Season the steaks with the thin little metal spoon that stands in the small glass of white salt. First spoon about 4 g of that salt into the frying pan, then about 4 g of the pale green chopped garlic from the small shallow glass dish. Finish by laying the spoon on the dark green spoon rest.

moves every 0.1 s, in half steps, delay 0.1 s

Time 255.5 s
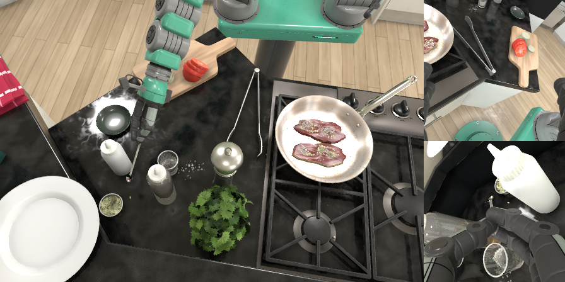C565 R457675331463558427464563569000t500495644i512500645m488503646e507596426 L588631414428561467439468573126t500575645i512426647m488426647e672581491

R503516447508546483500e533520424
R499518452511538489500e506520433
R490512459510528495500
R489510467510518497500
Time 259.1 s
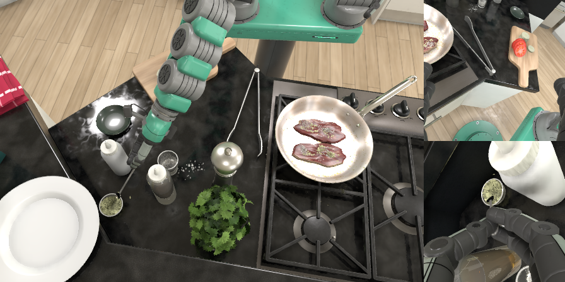C565 R455679319449569448495558581000t500495644i512500645m488503646e508602409 L588631414428561467440468573126t500575645i512426647m488426647e672581491

hold
hold
hold
hold
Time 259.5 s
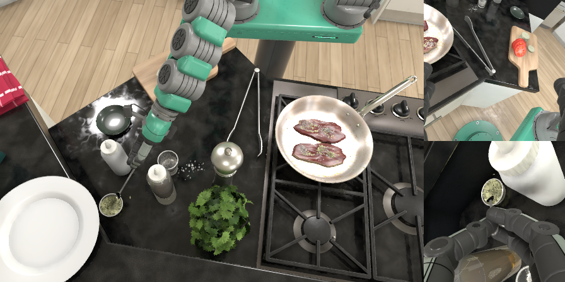C565 R455679319449569448495558581000t500495644i512500645m488503646e508602409 L588631414428561467440468573126t500575645i512426647m488426647e672581491

hold
hold
hold
hold
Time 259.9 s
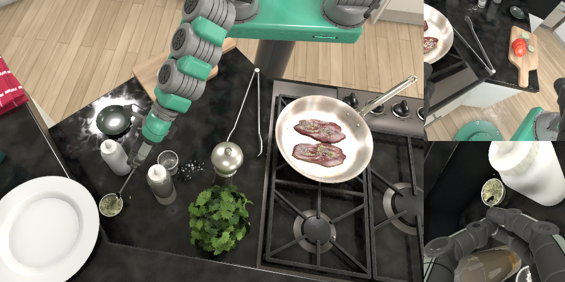C565 R455679319449569448495558581000t500495644i512500645m488503646e508602409 L588631414428561467440468573126t500575645i512426647m488426647e672581491

hold
hold
hold
hold
